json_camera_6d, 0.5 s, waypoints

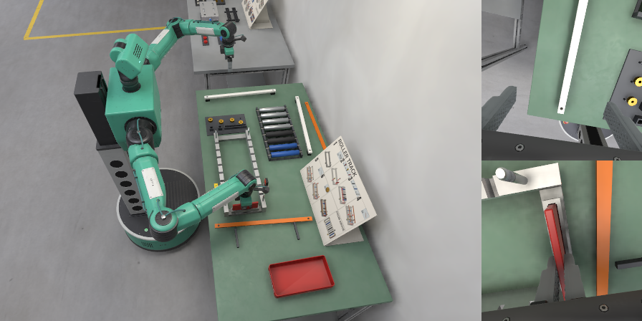R 14 208 1453, -3 60 80, 16 79 -59, 7. L -72 -563 1815, -3 60 80, 18 79 -59, 110. Base. Camera 1350, 3 -61 -80
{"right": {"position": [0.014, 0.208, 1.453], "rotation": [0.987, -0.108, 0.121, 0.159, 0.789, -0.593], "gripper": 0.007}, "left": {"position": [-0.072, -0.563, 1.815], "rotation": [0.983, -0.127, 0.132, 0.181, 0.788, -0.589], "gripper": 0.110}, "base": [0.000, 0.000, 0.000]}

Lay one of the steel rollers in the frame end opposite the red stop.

{"right": {"position": [0.014, 0.203, 1.446], "rotation": [0.987, -0.108, 0.122, 0.160, 0.789, -0.593], "gripper": 0.022}, "left": {"position": [-0.064, -0.553, 1.817], "rotation": [0.983, -0.127, 0.132, 0.181, 0.787, -0.590], "gripper": 0.104}, "base": [0.000, 0.000, 0.000]}
